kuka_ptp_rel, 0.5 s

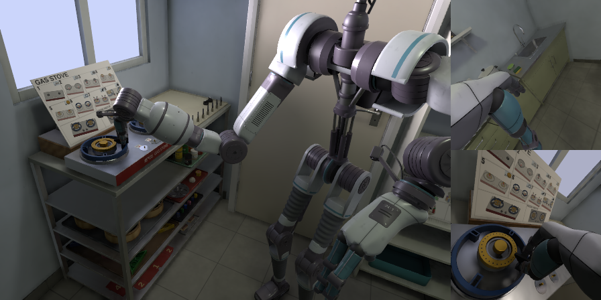R joints 38 6 21 94 -47 -106 61, 620 -573 123, -2 -7 -100, -22 -97 7, 5, tips 21 44 152, 30 70 154, 6 69 154. L joints 69 92 -64 131 61 -58 48, 520 422 292, 0 0 -100, -100 0 0, 119, tips 22 14 152, 30 -130 154, 6 -130 154. Torso joints 552. Base. Camera 956 575 755, -53 -68 -50, -81 58 7

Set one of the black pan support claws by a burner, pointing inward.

R: GRIP(16.4)
R: SET_thumb({thumb_x 0.6, thumb_y -7.0, thumb_z 1.6})
R: SET_index({index_x 0.1, index_y 7.2, index_z 0.4})
R: SET_middle({middle_x -0.1, middle_y 7.8, middle_z 0.3})
